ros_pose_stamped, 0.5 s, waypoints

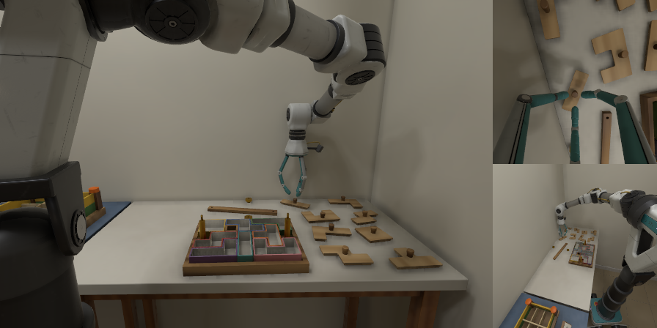R 442 -634 57, -1 1 -100, -50 86 1, 30, tips 0 -21 199, 18 11 200, -18 11 200. Base. Camera -336 -197 382, 93 -29 -24, -30 -95 -1
pose: {position: {x: 0.4415, y: -0.6340, z: 0.0572}, orientation: {x: 0.261, y: -0.965, z: -0.003, w: 0.003}}
gripper: {position: 0.0298}
thumb: {thumb_x: 0.0000, thumb_y: -0.0213, thumb_z: 0.1990}
index: {index_x: 0.0182, index_y: 0.0107, index_z: 0.1996}
middle: {middle_x: -0.0185, middle_y: 0.0111, middle_z: 0.1995}
base: {forward: 0.0000, left: 0.0000, turn_left: 0.000}

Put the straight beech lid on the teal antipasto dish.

pose: {position: {x: 0.4421, y: -0.6355, z: 0.0479}, orientation: {x: 0.258, y: -0.966, z: 0.000, w: -0.001}}
gripper: {position: 0.0284}
thumb: {thumb_x: 0.0000, thumb_y: -0.0203, thumb_z: 0.1995}
index: {index_x: 0.0176, index_y: 0.0102, index_z: 0.1993}
middle: {middle_x: -0.0170, middle_y: 0.0101, middle_z: 0.1995}
base: {forward: 0.0001, left: -0.0001, turn_left: 0.000}
